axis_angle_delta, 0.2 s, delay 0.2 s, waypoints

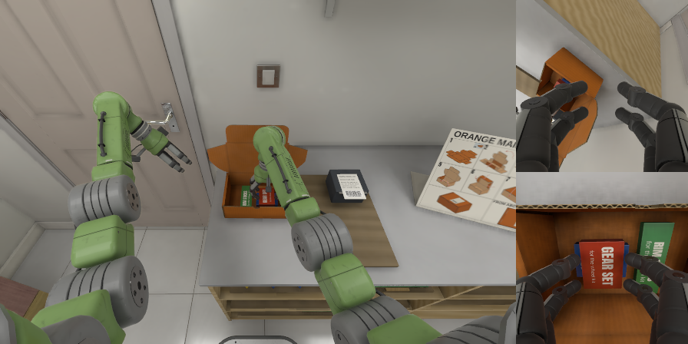R 599 -34 911, 0 0 -100, 0 100 0, 53, tips 19 -33 147, 18 35 146, -18 35 146, -18 -36 146. L 647 264 1020, 1 -53 -85, 78 53 -33, 35, tips 19 26 147, 18 -25 147, -18 -25 147, -18 26 147. Base. Head 0 48. Camera 114 2 1569, 67 0 -75, 0 -100 0

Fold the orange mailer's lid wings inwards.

right position: 0.0 -2.0 6.0; rotation: 0.26 -0.37 0.89 5.6; gripper: 3.2; thumb: 0.0 1.0 -0.1; index: 0.0 -1.4 -0.1; middle: 0.0 -1.4 -0.1; ring: 0.0 1.4 -0.1
left position: 1.0 -2.0 2.0; rotation: -0.30 -0.58 -0.76 15.6; gripper: 3.5; thumb: 0.0 0.0 0.0; index: 0.0 -0.1 0.0; middle: 0.0 0.0 0.0; ring: 0.0 0.1 0.0
base: 0.0 0.0 0.0
head: -0.2 0.0
